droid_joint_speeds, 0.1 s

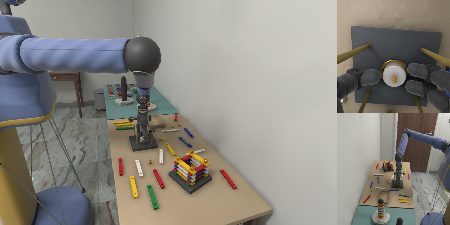R joints 98 40 -120 118 -65 -6 78, 631 -206 31, 0 0 -100, 6 100 0, 41, tips 0 -32 158, 15 31 161, -15 31 160. Torso joints 683. Base. Camera 355 -1170 644, 38 84 -40, 92 -39 5

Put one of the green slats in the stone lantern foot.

[0.28, 0.06, 0.09, 0.16, -0.17, 0.25, 0.11, 0.73, 0.000, 0.000, 0.000, 0.000, 0.000, 0.000, 0.000, 0.000, 0.000, -0.005, 0.000, 0.000, 0.00]
